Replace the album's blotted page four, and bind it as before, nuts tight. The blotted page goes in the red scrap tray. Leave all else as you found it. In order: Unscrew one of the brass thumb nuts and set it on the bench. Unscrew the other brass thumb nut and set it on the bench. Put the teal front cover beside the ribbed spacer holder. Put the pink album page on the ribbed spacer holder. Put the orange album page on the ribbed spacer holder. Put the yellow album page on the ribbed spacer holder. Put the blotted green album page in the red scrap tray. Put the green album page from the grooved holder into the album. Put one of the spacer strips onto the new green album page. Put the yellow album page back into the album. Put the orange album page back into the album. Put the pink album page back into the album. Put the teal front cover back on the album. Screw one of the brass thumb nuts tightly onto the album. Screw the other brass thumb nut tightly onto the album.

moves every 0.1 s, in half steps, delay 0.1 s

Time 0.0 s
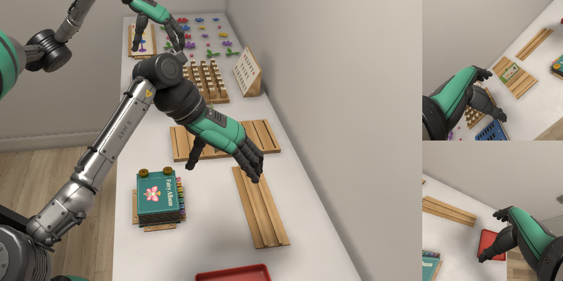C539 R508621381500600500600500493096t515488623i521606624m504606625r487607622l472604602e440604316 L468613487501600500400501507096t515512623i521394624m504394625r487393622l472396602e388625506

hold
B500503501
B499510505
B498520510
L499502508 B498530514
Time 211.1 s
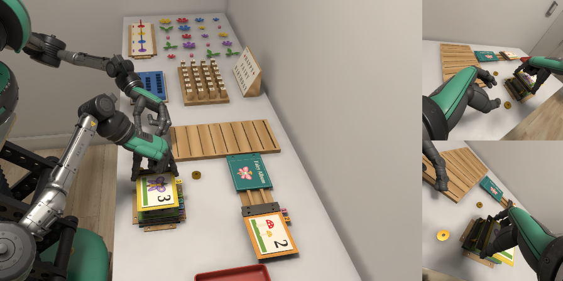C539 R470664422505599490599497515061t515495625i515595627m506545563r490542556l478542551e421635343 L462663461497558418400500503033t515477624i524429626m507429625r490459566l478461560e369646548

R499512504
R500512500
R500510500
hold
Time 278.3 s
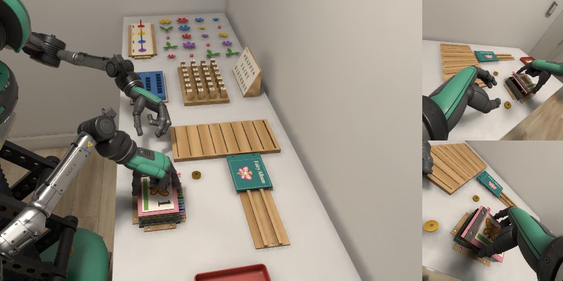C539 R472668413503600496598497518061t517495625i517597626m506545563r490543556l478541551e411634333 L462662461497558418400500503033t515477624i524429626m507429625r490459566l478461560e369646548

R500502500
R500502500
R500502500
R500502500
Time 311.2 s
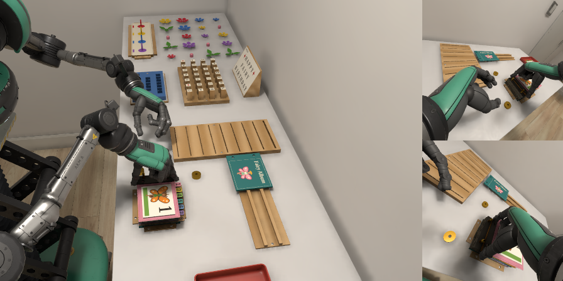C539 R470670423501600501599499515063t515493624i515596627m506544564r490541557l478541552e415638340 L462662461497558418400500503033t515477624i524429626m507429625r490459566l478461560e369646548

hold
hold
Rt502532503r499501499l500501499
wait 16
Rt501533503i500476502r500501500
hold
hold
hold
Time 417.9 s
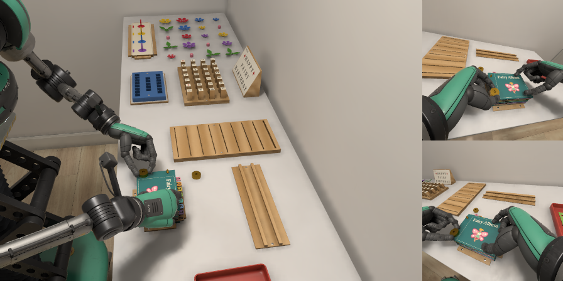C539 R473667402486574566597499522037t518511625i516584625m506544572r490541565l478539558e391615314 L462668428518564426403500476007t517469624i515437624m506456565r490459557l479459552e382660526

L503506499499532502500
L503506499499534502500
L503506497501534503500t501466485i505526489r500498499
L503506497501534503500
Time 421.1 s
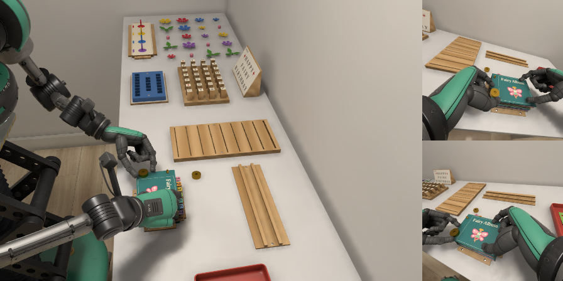C539 R473667402485574566597499522037t517511625i516584625m506544572r490541565l478539558e391615314 L461668428537564433412500452013t515472625i515431626m507456574r490460566l479461560e377666515

Lt501494498i501508498r500500499
Lt502483493i502516493m500500497r500500497l500500498
Lt503471487i504527486
Lt503469486i504529486m500500497r500500497l501500497
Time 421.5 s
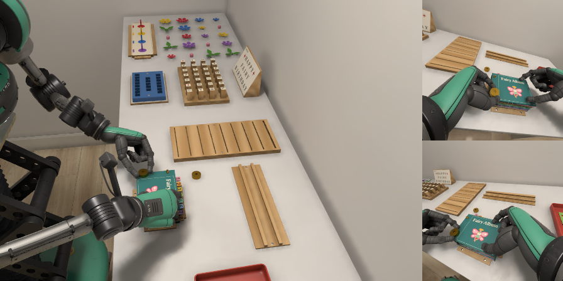C539 R473667402486574566597499522037t518511625i516584625m506544572r490541565l478539558e391615314 L461668428537564433412500452009t516470624i518436625m507456572r490460564l479461558e377666515

L502504501t503468486i503530486m500500497r500500497
Lm500500497r500500497l501499497
Lm500500497r500500497
Lt506468486m500500497r500500497l500500498
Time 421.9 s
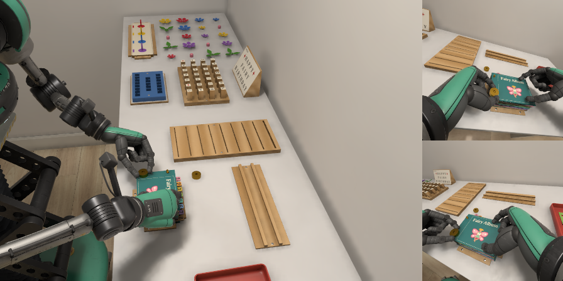C539 R473667402486574566597499522037t518511625i516584625m506544572r490541565l478539558e391615314 L461668427536564432412500452008t513469624i516437625m507456568r490460560l479460555e377666515

Lm500500497l500500498
Lm500500497r500499497l500500498
hold
L501506503502506501500m500499498l500499499
L503506503502518501500
L503506503499526502500m500499498r499499499l500499499e520478545
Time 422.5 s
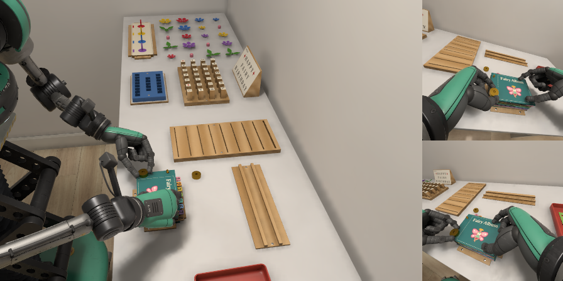C539 R473667402486574566597499522037t518511625i516584625m506544572r490541565l478539558e391615314 L461668428534564431410500456008t514469624i516437625m507456564r491459557l479460552e378665518

L504506501499530502500
L504506501502532501500
L504506501502532501500i505528488r500498499l500499499
L503506499499526502500
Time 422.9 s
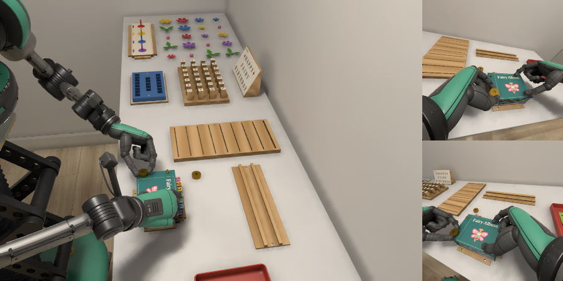C539 R473667402486574566597499522037t518511625i516584625m506544572r490541565l478539558e391615314 L462668428519565426403501476008t517470624i515438624m507455562r490459556l478459551e383659527

hold
hold
L499502497t501467485
hold
hold
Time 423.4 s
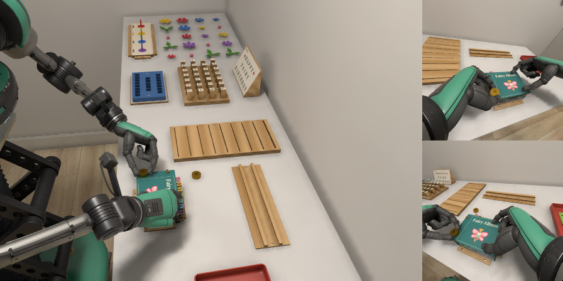C539 R473667402486574566597499522038t518511625i516584625m506544572r490541565l478539558e391615314 L462668428513564425401500483008t518470624i517438624m507455562r490457556l478458551e384658529

hold
hold
hold
hold
hold
hold
Lt500467485
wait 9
Lt499467485i504527488
hold
hold
hold
L501506498499516502500
L501506498499530502500
L501506498501534503500
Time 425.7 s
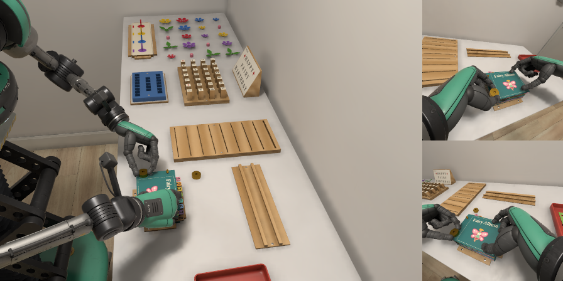C539 R473667402486574566597499522038t518511625i516584625m506544572r490541565l478539558e391615314 L462668428506564423400500493008t516470624i515438624m507455562r490457556l478458551e387654532

L501506498501534503500
L499506496499534502500e541454527
L499506496499532502500
L497504497499522502500
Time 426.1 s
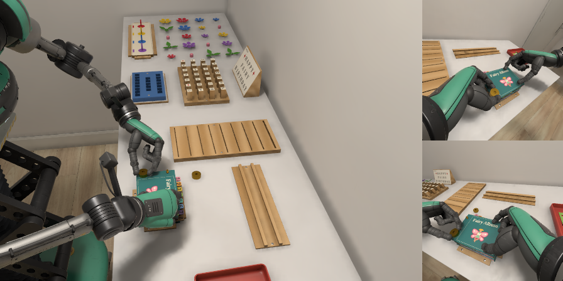C539 R473667402485574566597499522038t518511625i516583625m506544572r490541565l478539558e391615314 L463668428489564424401500515008t518470624i516438624m507455562r490457556l478458551e395646537

L496504499t497466485
hold
hold
Lt500477491i504521492
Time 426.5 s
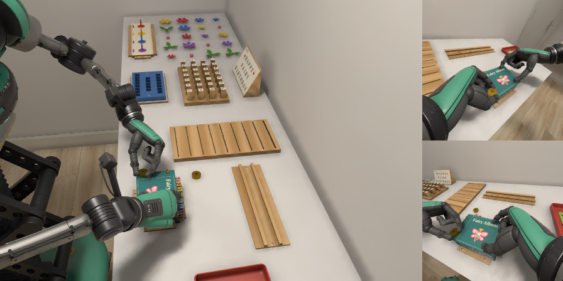C539 R473667402485574566597499522037t518511625i516584625m506544572r490541565l478539558e391615314 L462668427485563424402500519005t515467623i515438624m507455562r490457556l478458551e396645538

Lt500492498i502508498
Lt500501500i499500500
Lt500502500i499499500
Lt499502500i499498500
L501506504502500501500t499502500i499498500
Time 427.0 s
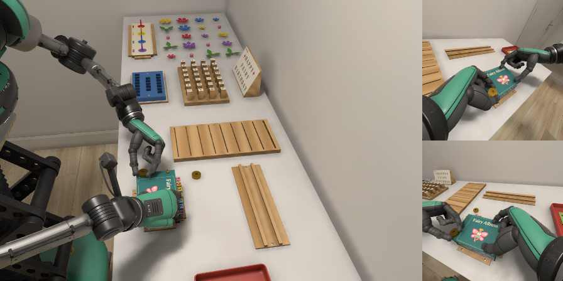C539 R473667402486574566597499522037t518511625i516584625m506544572r490541565l478539558e391615314 L462668427485564424402500519009t516470624i516436625m507455562r490457556l478458551e396645538

Lt499507500i499494500m500501502r500501501l500501501
Lt499509500i498489500m500501506r500501502
Li499487500r500502506l501502505
Li498487501m500500506r500501504l501501504
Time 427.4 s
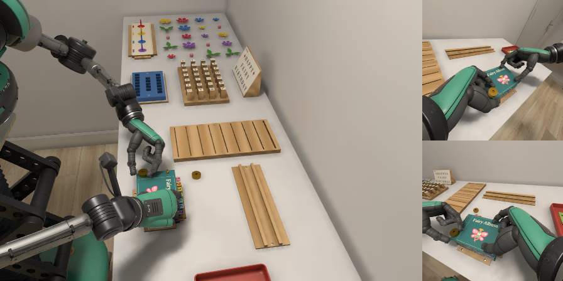C539 R473667402486574566597499522037t518511625i516584625m506544572r490541565l478539558e391615314 L462668428485564424402500519019t515478624i516431624m507456567r490458558l478459552e396645538

L504502501504500501500t500503500i498486501m500500506r500503505l501501506
L503492499517504495500i498487501m499500505r500502503
L501482496529508489500i498488501m499500504r500501503l500501504
L501482492540512484500i499496501r500500502l500500502
